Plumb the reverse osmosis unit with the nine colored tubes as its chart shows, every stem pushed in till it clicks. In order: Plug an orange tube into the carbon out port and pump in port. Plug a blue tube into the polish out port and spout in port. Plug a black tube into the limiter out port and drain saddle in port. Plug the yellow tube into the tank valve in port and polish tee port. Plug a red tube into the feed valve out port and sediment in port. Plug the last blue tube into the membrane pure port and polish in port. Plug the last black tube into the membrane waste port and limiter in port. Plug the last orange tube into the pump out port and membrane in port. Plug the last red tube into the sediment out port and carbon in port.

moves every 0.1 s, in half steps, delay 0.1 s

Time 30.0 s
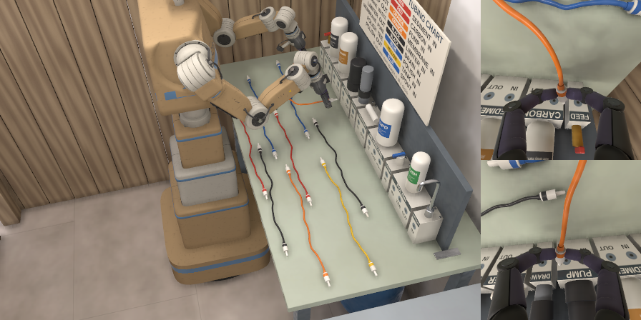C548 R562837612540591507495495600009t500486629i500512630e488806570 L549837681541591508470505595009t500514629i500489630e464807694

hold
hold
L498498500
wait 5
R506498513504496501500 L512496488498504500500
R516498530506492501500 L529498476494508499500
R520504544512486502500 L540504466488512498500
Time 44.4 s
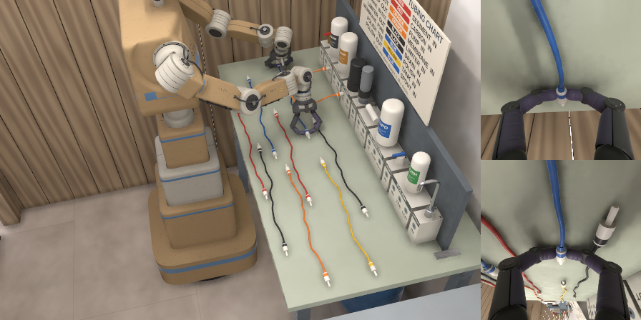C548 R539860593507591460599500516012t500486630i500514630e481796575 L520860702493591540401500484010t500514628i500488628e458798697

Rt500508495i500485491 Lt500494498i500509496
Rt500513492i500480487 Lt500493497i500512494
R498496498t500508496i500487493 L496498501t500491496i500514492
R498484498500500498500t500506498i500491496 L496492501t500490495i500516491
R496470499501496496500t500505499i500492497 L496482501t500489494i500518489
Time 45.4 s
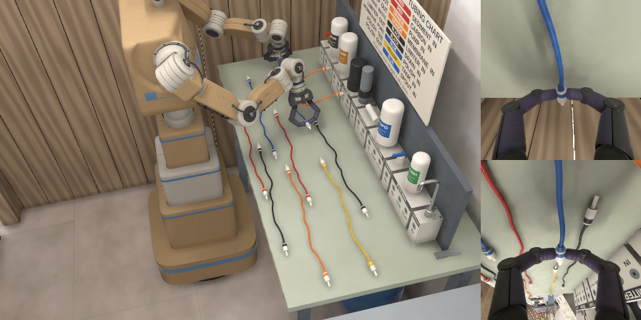C548 R540847594523591466594488532009t500486629i500512630e479801566 L520850701504591541401509490010t500514629i500488629e454801702

R501474508500466498500t500511493i500482489 L499468496501520494500t500491495i500514491
R501478510500464500500t500510494i500483490 L499474496502522498500t500492495i500513492
R501478510500464500500t500507497i500489494 L499476494500522500500t500496498i500507496
R501480510500466500500t500505498i500492496 L501476494500522500500
R500482512500464500500 L501476494500524498500
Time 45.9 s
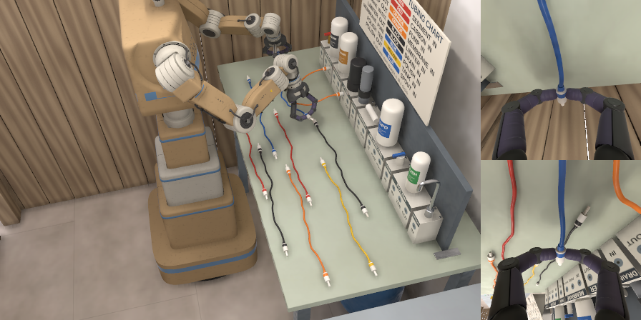C548 R540841597534591476579486560009t500487629i500512630e476804562 L520842700516591539401513509010t500514628i500488629e451803706

R500486516498464500500 L501482494500522500500t500496498
R503490520496466501500 L503488492500522502500
R505492523496466501500 L504490489500522502500t500494498i500509496
R505492523498466500500 L504492487503522504500
R503492524498464500500 L504494487503522504500
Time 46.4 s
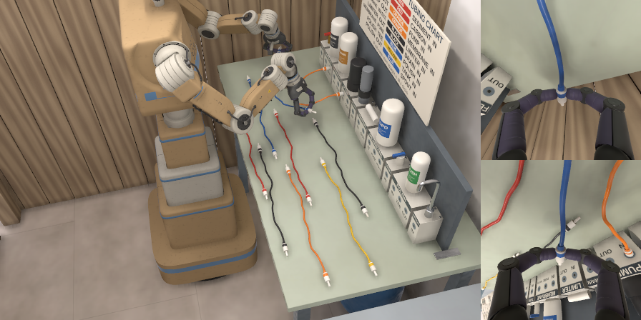C548 R542838602540591486554489583009t500486629i500512630e474805563 L522839698523591535405512530010t500514629i500488629e449804706

R503492522496464501500 L504494487502522502500
R503492524496464501500 L502494488502522502500
R503492524496466501500 L503494490501524504500
R503492522496466501500 L504494489501524504500
R503492524496464501500 L504494487502522502500
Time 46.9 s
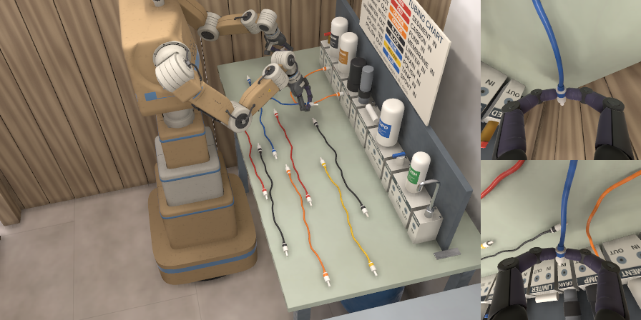C548 R544837609542591497524493597009t500486629i500512630e473806567 L524838695527591531414509550010t500514629i500488629e449805704

R505492521496464503500 L504494487502522502500
R505490521498466502500 L504494489503522504500
R503492518498474500500 L503494492501516504500
R500494512498482498500 L501494494500512502500
R499496506500490500500 L499496496
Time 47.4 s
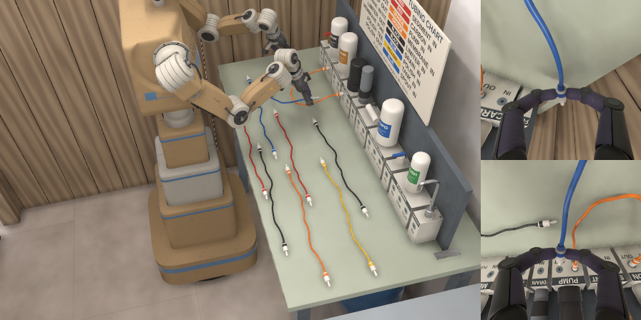C548 R545836615540591506494496600009t500486629i500512630e472805572 L525837692530591527425505565010t500514629i500488629e449806702

R498496502500496500500 L498496498
hold
hold
R498498498
B501496498
B504490494
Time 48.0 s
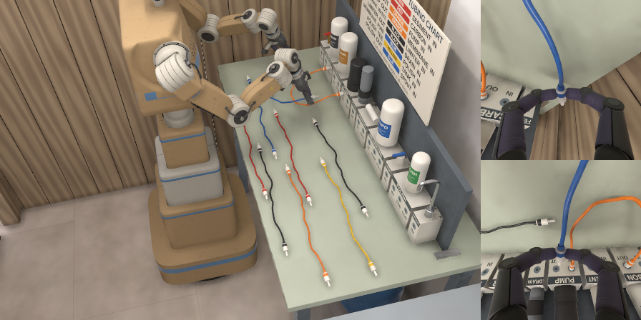C548 R545835616540591507491496600009t500486629i500512630e472805573 L525837691531591527426505567010t500514629i500488629e449806702

B507483490
B509475486
B511468482
B514463479
B516457475
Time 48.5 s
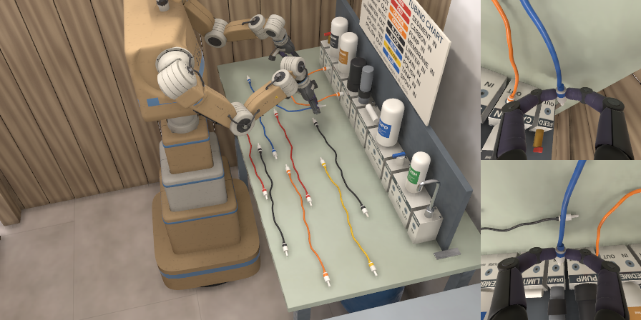C548 R550836603541591506495496600009t500486629i500512630e476805560 L533837679532591526428505569010t500514629i500488629e458805689

B517451472
B520445469
B521442467
B522438464
B523436463
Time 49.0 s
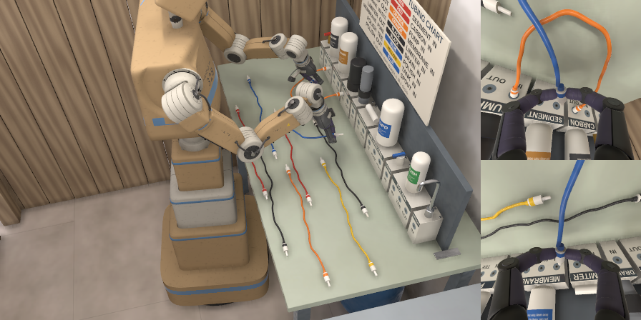C548 R561836559541591501506496600009t500486629i500512630e482805527 L553837637534591522437505577010t500514629i500488629e479806658

B523435463
B523433462
B524432462
B523434462
B523435463
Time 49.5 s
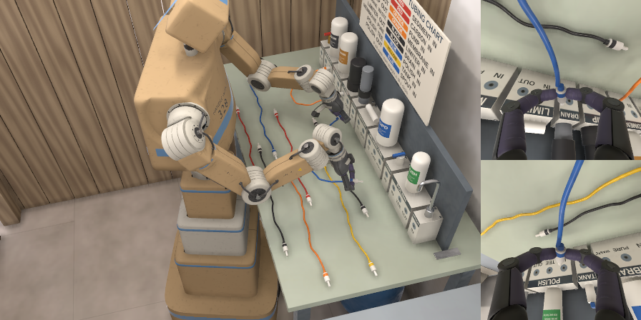C548 R568836505541591495521496598009t500486629i500512630e486805485 L571837583537591517448505585010t500514629i500488629e501806615

B522439465
B521441467
B519445469
B517450472
B516456475
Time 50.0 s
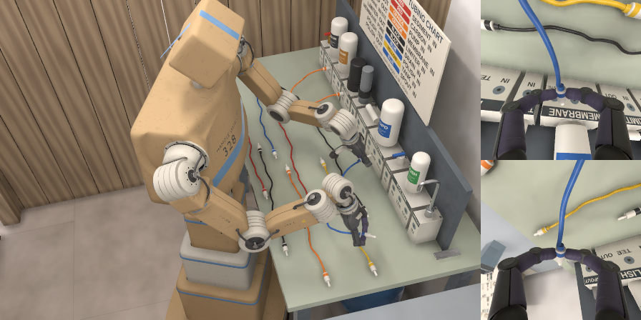C548 R567836454540591490533496594009t500486629i500512630e483805445 L581837531539591512460505592010t500514629i500488629e515806572

B514461478
B512468482
B510475485
B507482489
B504488494
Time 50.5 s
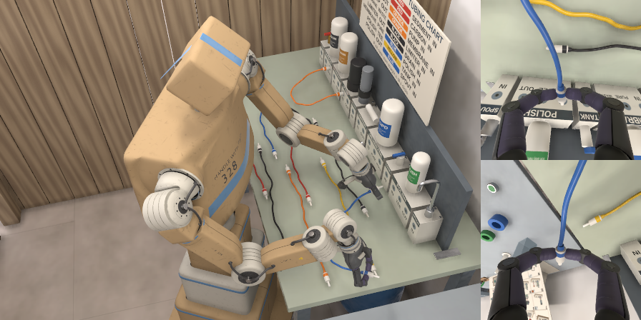C548 R564836424539591487541496591009t500486629i500512630e479805422 L583837499540591509467505594010t500514629i500488629e521806546

hold
hold
hold
hold
hold
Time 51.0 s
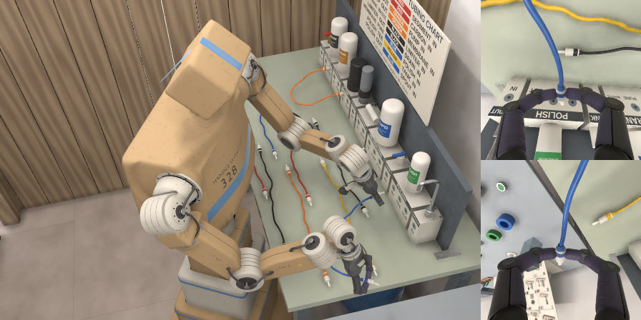C548 R563835420539591486542496591009t500486629i500512630e478805418 L583837495540591508468505595010t500514629i500488629e522806542

hold
hold
L500496500
L511498492500502500500
L523498480502506502500
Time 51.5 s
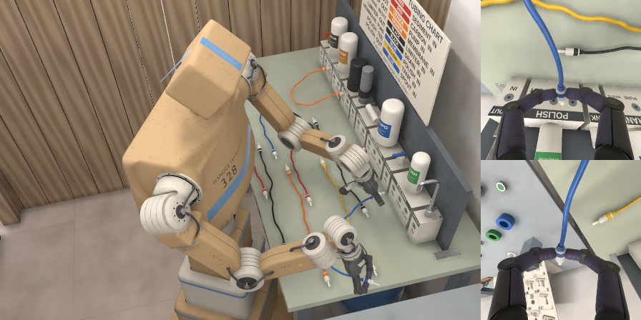C548 R563835420539591486542496591009t500486629i500512630e478805418 L584837495540591508469505595010t500514629i500488629e522805542

L535504463503512504500
L537510450503516506500t500493496i500510494
L532518453505516505500t500492495i500513493
L523522460503516504500t500490494i500515491
L513520478500510502500t500489494i500517490
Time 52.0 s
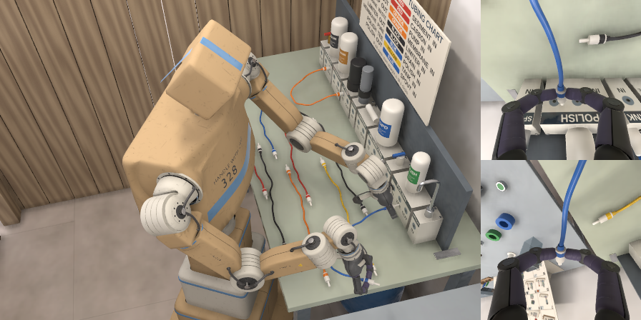C548 R563836420539591486542496591009t500486629i500512630e478805418 L593841484537593508480500598009t500514629i500488629e528797533

L507514493t500488493i500518489
L504508497t500489493
L500500500t500493496i500512493
Lt500495497i500509495
hold
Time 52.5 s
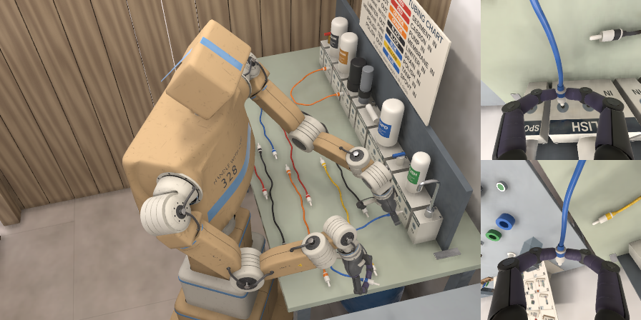C548 R563836420539591486542496591009t500486629i500512630e478805418 L595844482536593506483500598009t500513629i500488629e530794530

L498496502
L502496502500502502500
L508498503499504504500
L508498503
L508498503
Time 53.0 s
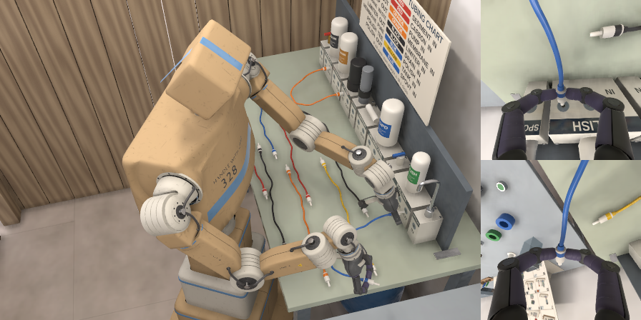C548 R563836420539591486542496591009t500486629i500512630e478805418 L597844482535594505484500599009t500514629i500488629e530793529

L510496503500500500500
L509496505
L505496503
Lt500493497i500510495
Lt500492496i500513493
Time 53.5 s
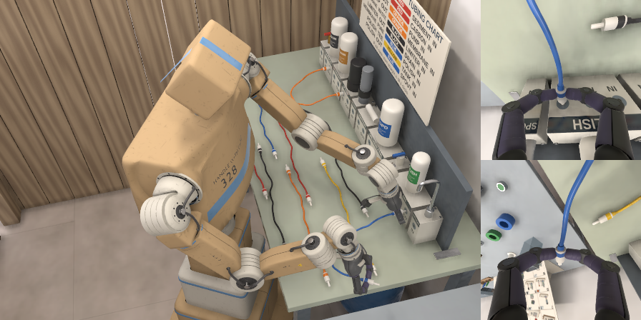C548 R563836420539591486542496591009t500486629i500512630e478805418 L599844483534594505484500599009t500514629i500488629e532791529

L500498502t500490495i500515492
Lt500489494i500517490
Lt500488493i500518489
Lt500487492i500520487
L500496502
L506496501
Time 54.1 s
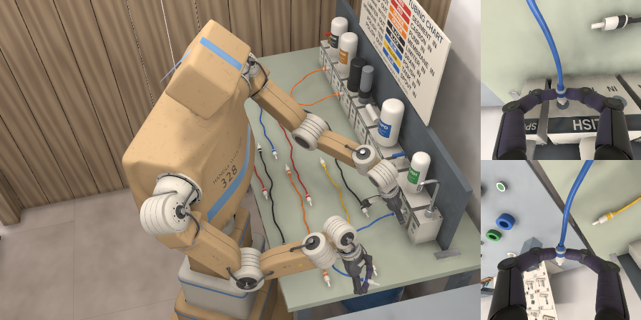C548 R563836420539591486542496591009t500486629i500512630e478805418 L599844483534594505484500599009t500513629i500489629e532791529

L510496503
L515496504
L517496506
L519494505
L521494505
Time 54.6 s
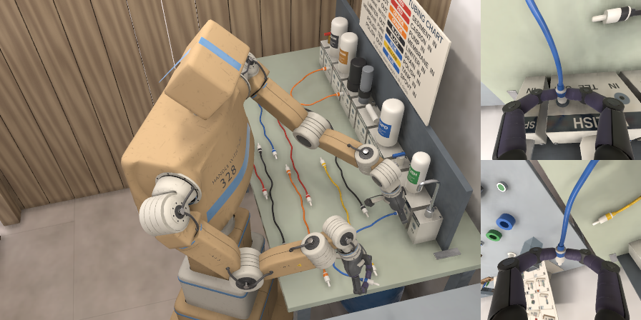C548 R562835420539591486542496591009t500486629i500512630e478805418 L601844483534594506484500599009t500514629i500489629e533789528

L515496504
hold
L504496501
L498496500
L496496501
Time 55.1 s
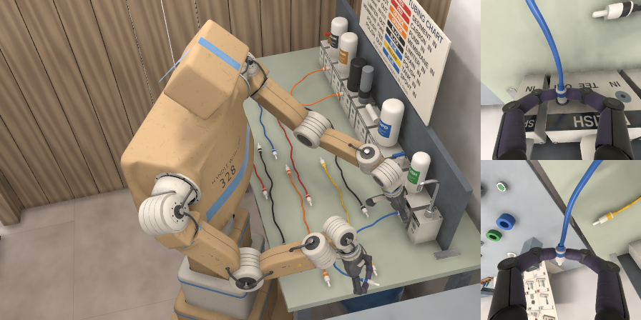C548 R563836420539591486542496591009t500486629i500512630e479804418 L602844483534594506484500599009t500514629i500489629e534788528

hold
hold
hold
hold
hold
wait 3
